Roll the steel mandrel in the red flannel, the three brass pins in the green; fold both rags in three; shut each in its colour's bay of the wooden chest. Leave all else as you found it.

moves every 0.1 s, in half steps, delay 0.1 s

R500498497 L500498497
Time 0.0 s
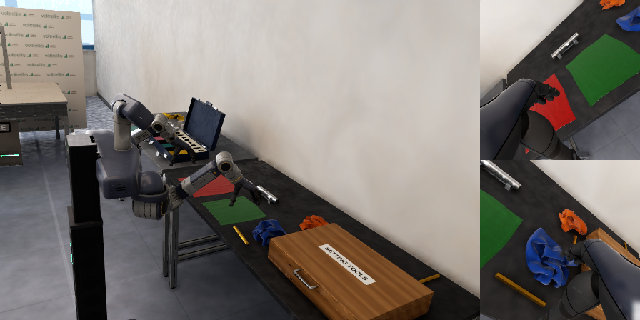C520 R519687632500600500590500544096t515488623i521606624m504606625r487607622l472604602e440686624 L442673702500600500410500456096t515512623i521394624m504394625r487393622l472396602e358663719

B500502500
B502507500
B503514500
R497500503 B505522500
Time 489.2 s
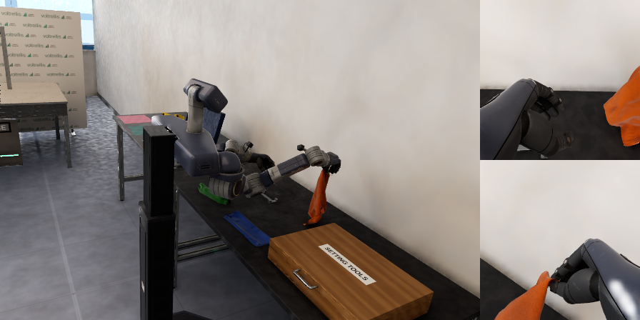C520 R615653673523585548567450555000t515540625i520552626m503550625r488547622l473549609e525667639 L554679710563570466435523428032t515476624i521430625m504429626r487429622l473427610e435682730

R482436508512504495500e488472516 L497490500488490487500
R484436509514506496500 L497492500486490485500
R484434509512506495500 L497492500486490485500
R483434507512504495500 L499492499489490485500
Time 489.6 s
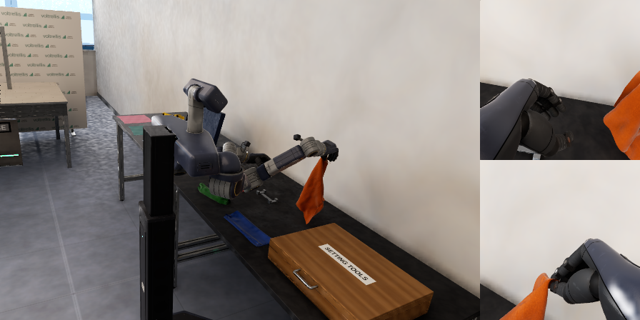C520 R612639676528579555567443547000t515540625i520552626m503550625r488547622l473549609e523662642 L554677711573559464443522420032t515476624i521430625m504429626r487429622l473427610e433691722

R483436507514504496500 L499492499489490485500
R483436507515506495500 L497494497486490485500
R485434505514506494500e487472512 L497494497486490485500e500534455
R485434505512504495500 L497494497489490485500
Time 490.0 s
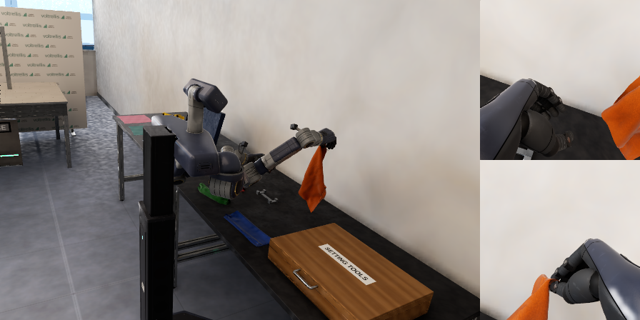C520 R608624678533572561567436539000t515540625i520552626m503550625r488547622l473549609e520656645 L554676711581546465452520414032t515476624i521430625m504429626r487429622l473427610e432699712

R485436505512504495500 L499496499488490487500
R490448502511504497500 L500496497489492488500
R493462499507504498500 L500498497494494492500
R496480499504502498500 L500498497497496497500
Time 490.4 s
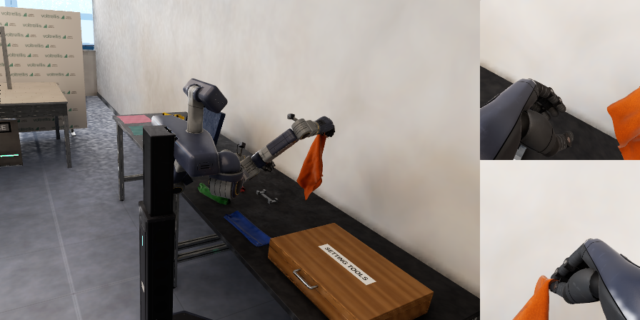C520 R606612680537566566566431531000t515540625i520552626m503550625r488547622l473549609e519652646 L554674711588535468460517410032t515476624i521430625m504429626r487429622l473427610e433705703

L498498496499498499500
hold
hold
hold
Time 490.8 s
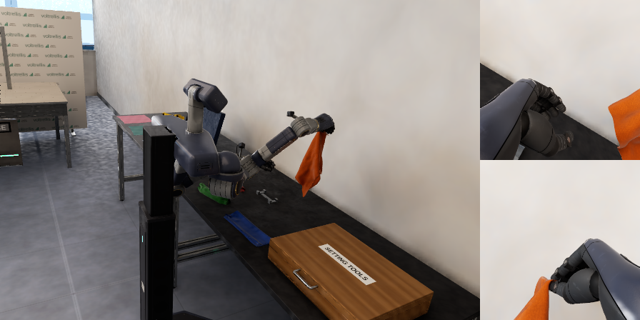C520 R606610680538565566566431530000t515540625i520552626m503550625r488547622l473549609e519652646 L554674711589534468461516409032t515476624i521430625m504429626r487429622l473427610e433706701

hold
L498500496
R500498494 L498502496
hold
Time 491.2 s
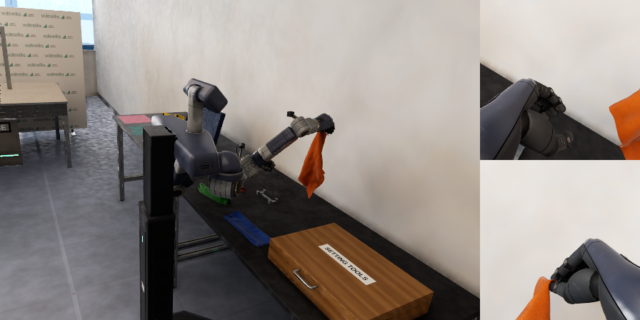C520 R606610680538565566566431530000t515540625i520552626m503550625r488547622l473549609e519652646 L554674711588534468461516409032t515476624i521430625m504429626r487429622l473427610e433706701

hold
hold
hold
hold
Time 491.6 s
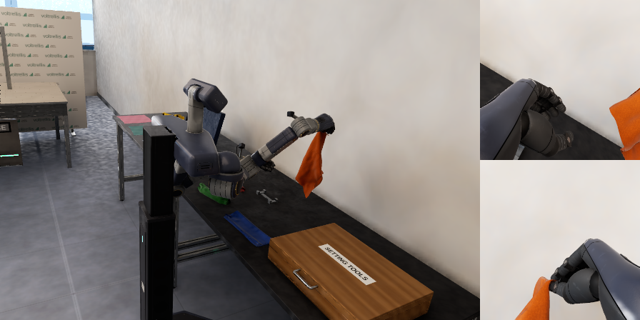C520 R606610680538565566566431530000t515540625i520552626m503550625r488547622l473549609e519651646 L554675711589534468461516409032t515476624i521430625m504429626r487429622l473427610e433706701

hold
R498500496
hold
hold
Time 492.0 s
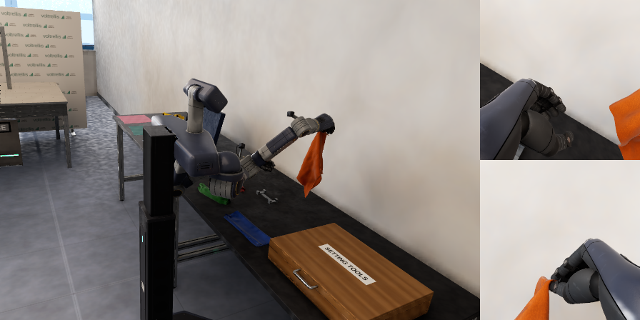C520 R606610680538565566566431530000t515540625i520552626m503550625r488547622l473549609e519652646 L554675711589534468461516409032t515476624i521430625m504429626r487429622l473427610e433706701

hold
hold
hold
hold
